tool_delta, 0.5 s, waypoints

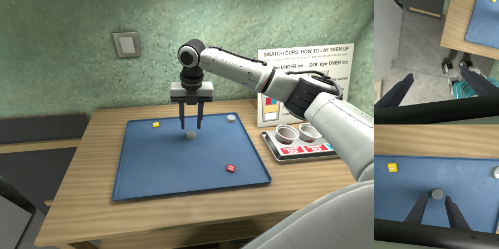R 14 427 455, 0 100 0, 100 0 0, 47. L -373 66 26, 0 100 0, 88 0 47, 128. Base. Head -28 43. Camera 492, 0 68 73, 100 0 0

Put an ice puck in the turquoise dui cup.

R499503541500500500500 L500500500 B500500500 E500500
